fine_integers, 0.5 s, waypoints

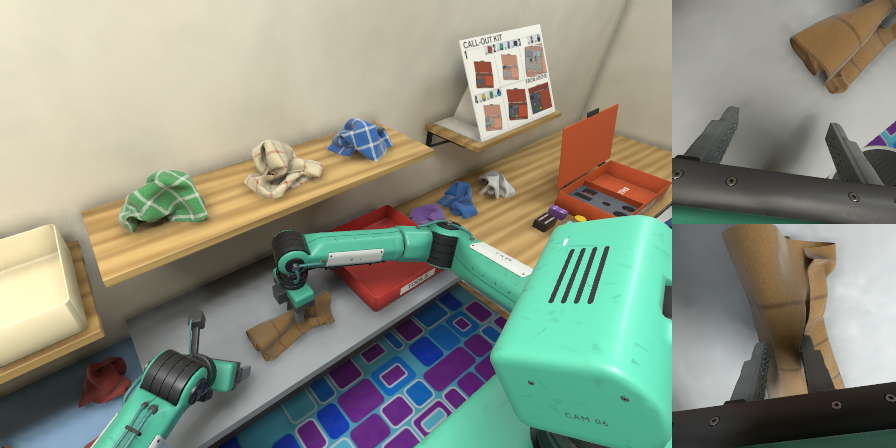R 601 23 880, 6 0 -100, -100 3 -6, 31. L 544 225 908, 44 -39 -81, -69 -72 -3, 85. Base. Camera 65 281 1605, 64 -46 -61, -59 -81 -1
60071,2297,88016,-21565,22265,-713,3067,54372,22452,90831,25978,-10621,8560,8488,0,0,0

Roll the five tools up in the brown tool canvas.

60135,2277,87735,-21562,22272,-728,2659,55858,20737,88803,23143,-13726,7735,8488,-10,-13,1
